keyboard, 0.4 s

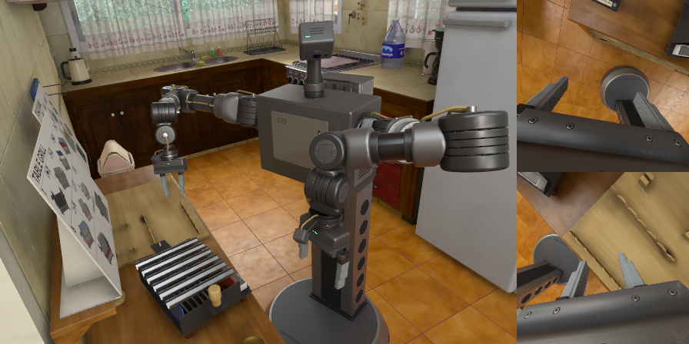R -358 639 1143, 3 95 -32, -100 5 4, 49. L 97 580 640, -7 100 -1, -56 -3 83, 110. Base. Camera 785, -4 45 89, 100 8 0

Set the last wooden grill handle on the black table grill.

R> a31 f14 w91 j1
